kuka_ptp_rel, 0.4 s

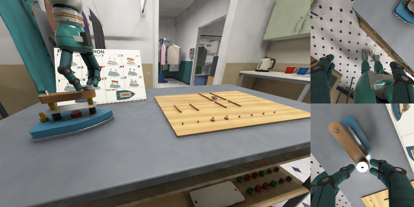R joints 134 -13 137 85 72 78 -154, 535 -190 144, -1 1 -100, 46 -89 -2, 35, tips 0 -27 146, 12 25 146, -12 25 147. L joints 101 64 -44 119 -63 111 -4, 338 155 307, 0 0 -100, 0 -100 0, 126, tips 0 75 145, 12 -74 147, -12 -74 147. Torso joints 467. Base. Head -52 23. Camera 165 -73 212, 57 -72 -39, -78 -62 0

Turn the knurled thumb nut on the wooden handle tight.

R: PTP_REL {A1 -0.07, A2 -0.25, A3 0.10, A4 0.29, A5 0.24, A6 -0.20, A7 -0.11}
R: GRIP(28.2)
R: SET_thumb({thumb_x 0.0, thumb_y 5.1, thumb_z -1.0})
R: SET_index({index_x 0.0, index_y -3.5, index_z 0.0})
R: SET_middle({middle_x 0.0, middle_y -3.3, middle_z 0.5})
